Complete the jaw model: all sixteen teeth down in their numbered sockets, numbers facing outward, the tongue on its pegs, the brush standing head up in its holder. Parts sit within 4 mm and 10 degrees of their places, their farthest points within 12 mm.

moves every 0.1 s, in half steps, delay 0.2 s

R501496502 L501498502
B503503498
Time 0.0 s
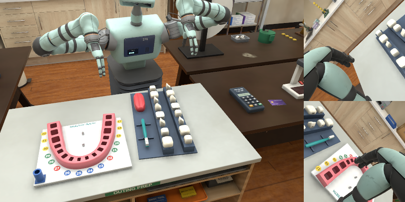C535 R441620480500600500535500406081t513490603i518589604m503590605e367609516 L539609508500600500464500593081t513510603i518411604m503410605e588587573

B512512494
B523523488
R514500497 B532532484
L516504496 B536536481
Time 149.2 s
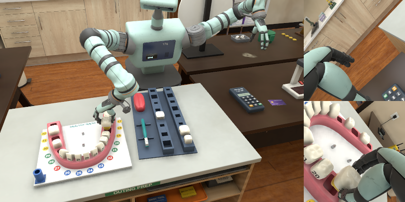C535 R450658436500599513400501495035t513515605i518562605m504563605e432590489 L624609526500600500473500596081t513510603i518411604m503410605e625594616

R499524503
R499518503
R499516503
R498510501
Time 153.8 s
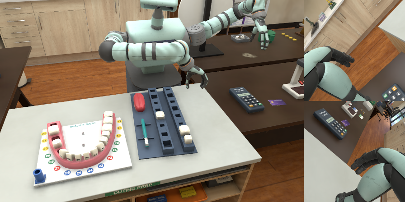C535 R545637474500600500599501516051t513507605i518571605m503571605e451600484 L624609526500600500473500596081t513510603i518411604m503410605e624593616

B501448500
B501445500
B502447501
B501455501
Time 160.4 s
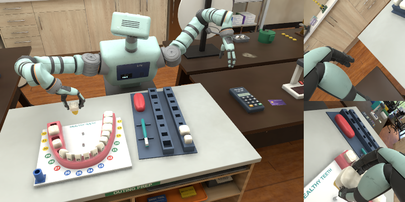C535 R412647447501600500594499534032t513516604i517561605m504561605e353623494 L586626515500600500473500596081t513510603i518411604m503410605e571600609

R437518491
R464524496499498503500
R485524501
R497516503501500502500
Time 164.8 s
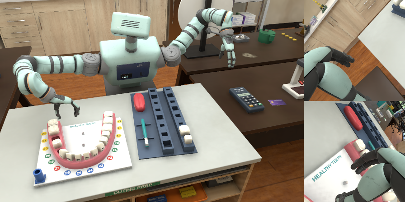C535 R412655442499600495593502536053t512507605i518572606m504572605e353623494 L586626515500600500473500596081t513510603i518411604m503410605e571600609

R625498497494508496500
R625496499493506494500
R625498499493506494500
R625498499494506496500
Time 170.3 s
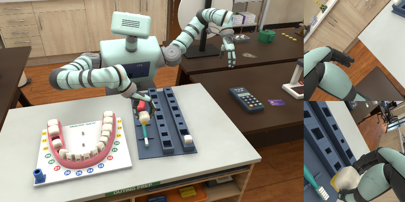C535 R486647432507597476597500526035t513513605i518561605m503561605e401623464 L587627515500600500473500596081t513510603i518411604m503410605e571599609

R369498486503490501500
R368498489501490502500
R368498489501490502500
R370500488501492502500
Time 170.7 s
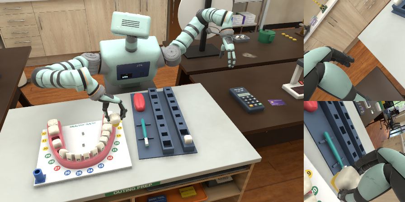C535 R458647429508597477594500533035t513513605i518561605m503561605e380625470 L586627515500600500473500596081t513510603i518411604m503410605e571599609

R369500486500492500500
R369498486500490500500
R372498487501490502500
R379500489501492502500
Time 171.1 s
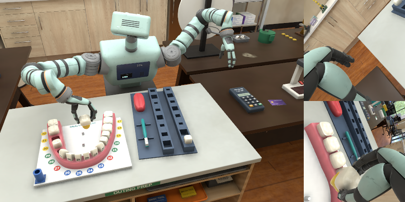C535 R429647426511597477592499540035t513513605i518561605m503561605e365625480 L586626515500600500473500596081t513510603i518411604m503410605e571599609

R390500491501494502500
R419506493501494502500
R449514495
R474520499
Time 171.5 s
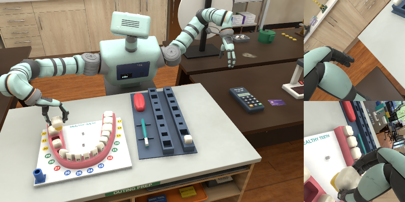C535 R404647423512597478589499545035t513513605i518561605m503561605e359624486 L586626515500600500473500596081t513510603i518411604m503410605e571599609

R492520503
R499510503
hold
hold
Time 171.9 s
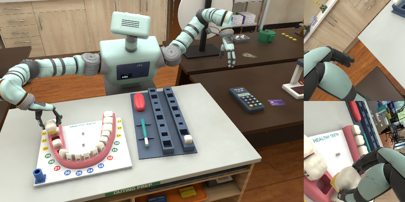C535 R399652423512597478589500546035t513513605i518561605m503561605e357625487 L586626515500600500473499596081t513510603i518411604m503410605e571599609

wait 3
R503496503
hold
R501496504
hold
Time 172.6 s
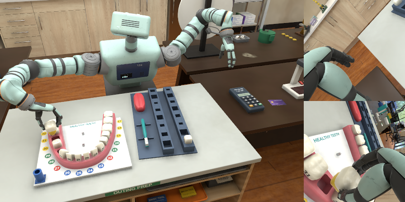C535 R399652423512597478589500546035t513513605i518561605m503561605e357625487 L586626515500600500473500596081t513510603i518411604m503410605e571599609

hold
R503506501501498502500
R503518501
R503526501
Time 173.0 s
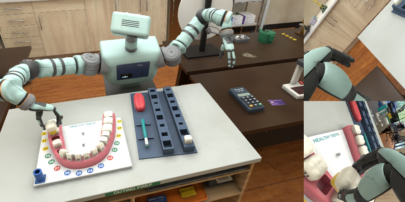C535 R399652423511597478589500546035t513513605i518561605m503561605e357625487 L586626515500600500473500596081t513510603i518411604m503410605e571599609

R501532502
R501536502
R501534502
R501528502
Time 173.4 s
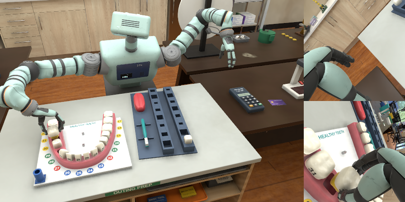C535 R400659423511597479588500547035t513513605i518561605m503561605e357627487 L586626515500600500473500596081t513510603i518411604m503410605e571599609

R499524503
R499520503
R499516503
hold
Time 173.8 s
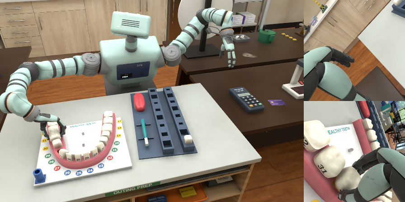C535 R400665423511597479588500547035t512513605i518561605m503561605e356628488 L586626515500600500473500596081t513510603i518411604m503410605e571599609

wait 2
Rt501512498i500492498m500496499
R501500502t500501500i500500501m500499500
R501498502t500499500i500501500m500501500
R499494503t500499500i500502500m500502500
R499486503t500499500i500502500m500503500
R501472502t500498500i500503500m500503500
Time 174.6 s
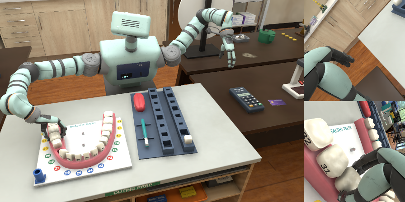C535 R400667423511597479588500547039t511511605i518562606m503563605e356629488 L586626515500600500473500596081t513510603i518411604m503410605e571599609

R503450503t501493500i500509500m500508500
R510438503t501496500e516482490
R533454503498502501500i500506500e515484488
R560476501497504499500t501504500i500497500m500497500
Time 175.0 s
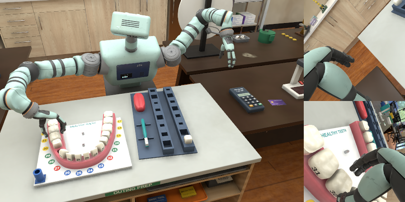C535 R400659423511597479588500547048t512507605i518568606m503568606e356628488 L586626515500600500473500596081t513510603i518411604m503410605e571599609

R588490502497506499500i500498500m500498500
R612496504497508499500t501510499i500494499m500496499
R625496503497508497500t500503500i500498500m500498500
R629498504497510497500t500506499i500495499m500496499
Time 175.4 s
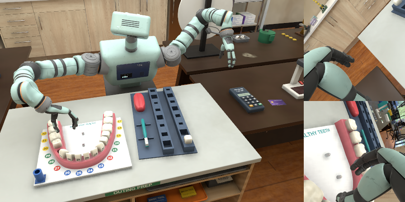C535 R416655423510597477590501543047t513510605i518569606m503569606e360626484 L586626515500600500473500596081t513510603i518411604m503410605e571599609

R629498504497510497500t500498500i500501500m501500500
R629496504497508497500i500501500m500501500
R631496503497508497500
R631498503497510497500e580500458
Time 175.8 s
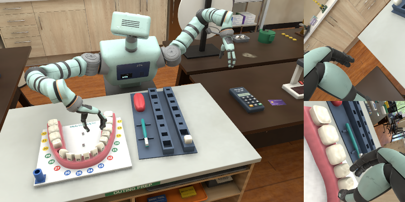C535 R445655423509596475593501537039t513514604i518566605m504566605e369628476 L586626515500600500473499596081t513510603i518411604m503410605e571599609

R629498504495510498500
R629496504495510498500
R629496504497510497500
R629498504495508498500
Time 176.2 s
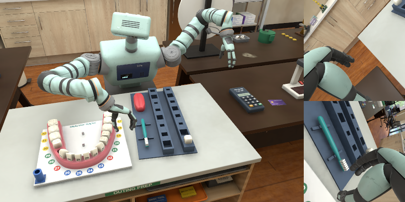C535 R474655423508596472595501530043t513512604i518567605m503567605e387627466 L586627515500600501473499596081t513510603i518411604m503410605e571600609

R629498504495508498500
R629498504495510498500
R628498502495510498500
R624498502495510498500
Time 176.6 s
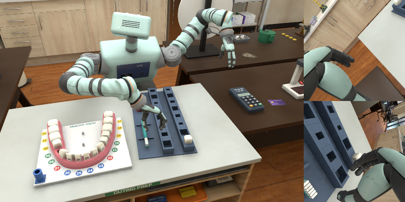C535 R503655424507595470597501524043t513512604i518567605m503567605e411626462 L587627515500600500473500596081t513510603i518411604m503410605e571600609

R608504503495508498500
R586508503497506497500
R552514502497504499500
R522518503
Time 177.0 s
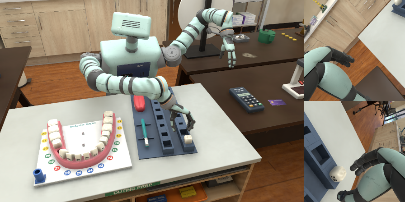C535 R529656424505594467598501518043t513512604i518567605m503567605e439626467 L587627515500600500473500596081t513510603i518411604m503410605e571600609

R504510501497502499500
R498502501
hold
hold
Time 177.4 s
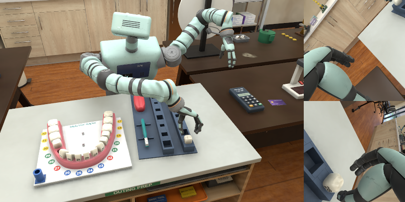C535 R534659424505594466599501516043t513512604i518567605m503567605e448628471 L586627515500600500473499596081t513510603i518411604m503410605e571600609

hold
hold
R494496502
R492496503
hold
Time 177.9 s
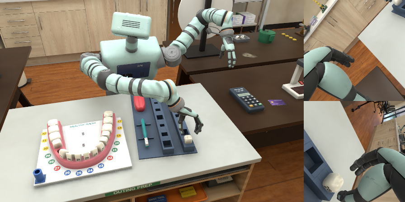C535 R534659424505594466599500516043t513512604i518567605m503567605e448628471 L587627515500600500473500596081t513510603i518411604m503410605e571600609

hold
hold
R496510501
R494524502t500503500i500497500m500497500
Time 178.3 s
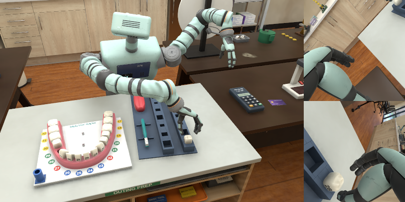C535 R534659424505594466599500516043t513512604i518567605m503567605e448628471 L587627515500600500473500596081t513510603i518411604m503410605e571600609

R494534502t500505500i500495500m500495500
R496536501i500495500
R497528503t500504500i500495500m500495500
R497516503t500504500i500495500m500495500
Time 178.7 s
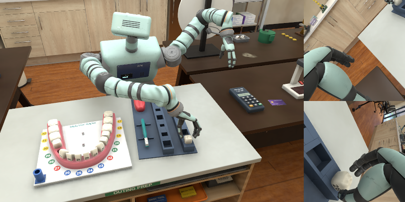C535 R534665424505594466599500516037t513515604i518564605m503564605e447630469 L587627515500600500473500596081t513510603i518411604m503410605e571600609

R495506504i500495500m500495500
R495500504t500504500i500495500m500495500
Rt500499500i500499500m500495500
Rt500503499i500497499m500499499
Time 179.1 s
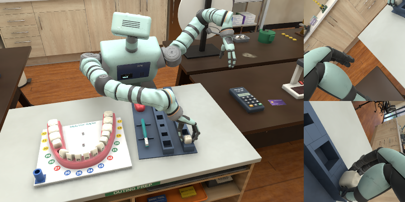C535 R534669424505594466599500516028t513518604i518559605m503559605e446633469 L587627515500600500473500596081t513510603i518411604m503410605e571600609

R496498501t501511498i500492498m500497499
Rt501520495i499487496m501495498
R496496501t502521494i499486496m501494498
R497488503t502521494i499485496m500492498
R497474503
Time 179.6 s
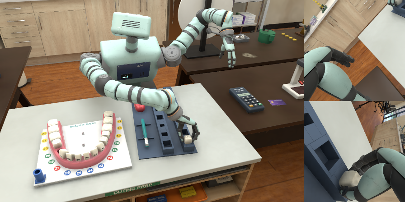C535 R534669424505594466599500516024t513520604i518557605m504557605e446633469 L587627515500600500473500596081t513510603i518411604m503410605e571600609

R497448503
R494424502
R484412502t501518495i500488496m501494498
R468416501499498498500t501515496i500490497m501496498
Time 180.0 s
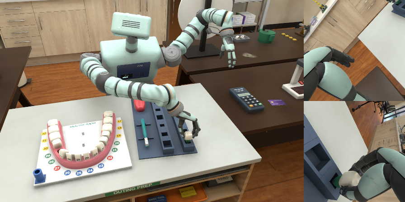C535 R534661423505594466599500516024t513520604i517557605m503556605e447630470 L587627515500600500473499596081t513510603i518411604m503410605e571600609

R441440496499492498500t501516496i500489497m501495498
R414468491500490500500t501518495i500488497m500494498
R391488487502488499500t501520494i500486496
R376496488502486499500t501521493m500493497
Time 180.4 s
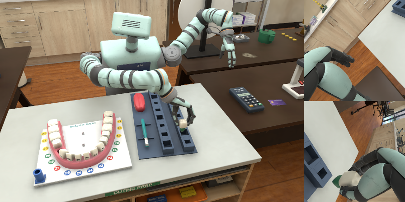C535 R525647422507594466598500520024t513520604i518557605m504557605e442622469 L587627515500600500473500596081t513510603i518411604m503410605e571600609

R372498487501484502500
R374498487501484502500
R374500487501484502500
R372500487503484501500
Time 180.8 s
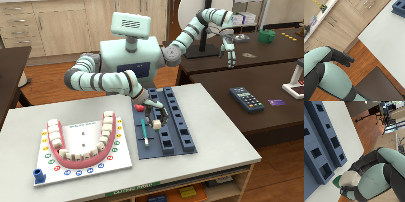C535 R498646419511594467595500530024t513520604i519557605m503557605e417622463 L586626515500600500473500596081t513510603i518411604m503410605e571600609

R373500485502486499500
R373500485500486500500
R374500487501484502500
R374500487501484502500
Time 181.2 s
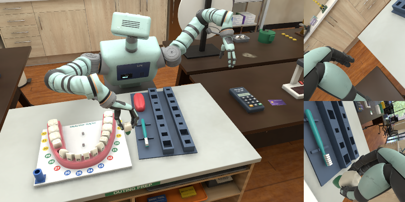C535 R471646415515594468591499540024t513520604i519557605m503557605e396624465 L586627515500600500473500596081t513510603i518411604m503410605e571600609

R373500485501486502500
R373500485501486502500
R376500486501486502500t503521494
R376500486501486502500
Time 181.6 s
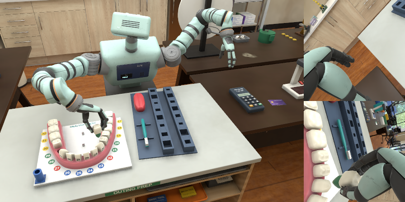C535 R443646412518594470586500551024t512520604i519557605m503557605e382625469 L586626515500600500473500596081t513510603i518411604m503410605e571600609

R384500487501486502500
R398500488501488502500
R425504493501490502500
R454508498
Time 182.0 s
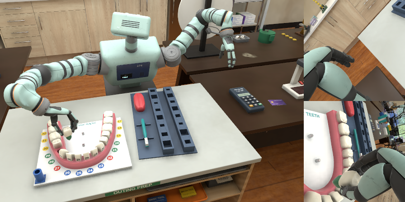C535 R418646408521594472580499560024t513520604i519557605m503557605e377623472 L586626515500600500473500596081t513510603i518411604m503410605e571600609

R478514499501498502500
R492516503t502518495i498488496m500494498
R499510503t502515496i499490497m500495499
hold
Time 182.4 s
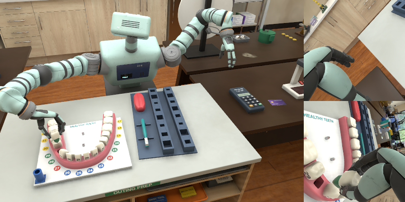C535 R409649407522594474578499563024t513520604i519557605m503557605e378623472 L586626515500600500473500596081t513510603i518411604m503410605e571600609

hold
Ri499489497
hold
hold
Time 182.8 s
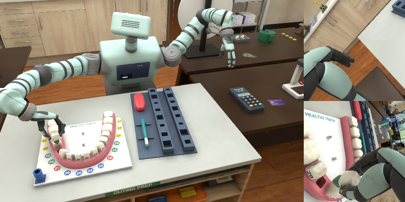C535 R409650407522594474578500563024t514520604i518557605m503557605e377623472 L586626515500600500473500596081t513510603i518411604m503410605e571600609

R502498506
hold
hold
R501496504
